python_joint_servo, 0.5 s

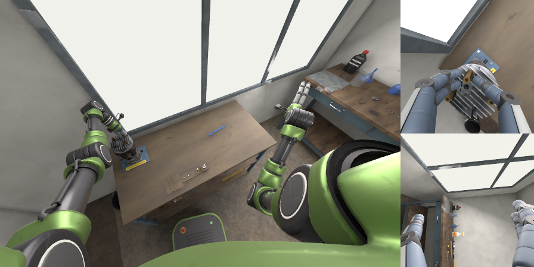R joints 41 10 121 1 -81 0, 547 -614 536, 77 -64 0, 0 0 100, 126, tips 0 -87 139, 12 86 140, -12 85 140. L joints 16 52 34 22 -106 35, 721 362 280, 22 7 -97, -61 -77 -19, 20, tips 0 19 145, 12 -19 146, -12 -18 147. Torso joints 834. Base. Camera 106 -16 1029, 56 -12 -82, -22 -98 0
right.servo_j([0.707, 0.167, 2.114, 0.009, -1.405, -0.008])
right.gripper.move(0.126)
right.move_thumb(0.000, -0.087, 0.139)
right.move_index(0.012, 0.086, 0.140)
right.move_middle(-0.012, 0.085, 0.140)
left.servo_j([0.279, 0.902, 0.602, 0.391, -1.847, 0.604])
left.gripper.move(0.020)
left.move_thumb(0.000, 0.019, 0.145)
left.move_index(0.012, -0.019, 0.146)
left.move_middle(-0.012, -0.018, 0.147)
torso.move(0.834)
base.move(0.000, 0.000, 0.000)

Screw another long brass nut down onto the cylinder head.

right.move_index(0.012, 0.087, 0.139)
right.move_middle(-0.012, 0.086, 0.139)
left.servo_j([0.324, 0.740, 0.871, 0.692, -1.433, 1.695])
left.move_index(0.012, -0.018, 0.146)
